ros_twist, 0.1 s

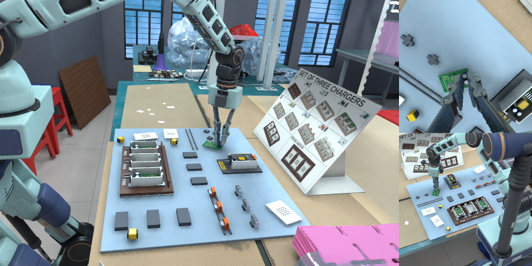R 608 175 46, 0 0 -100, 80 -60 0, 10. Base. Camera 290 -722 489, 24 88 -41, 97 -23 8

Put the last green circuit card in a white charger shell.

twist: {linear: {x: 0.001, y: 0.000, z: 0.100}, angular: {x: 0.00, y: 0.00, z: 0.00}}
gripper: {position: 0.007}
cmd_vel: {linear: {x: 0.000, y: 0.000}, angular: {z: 0.00}}
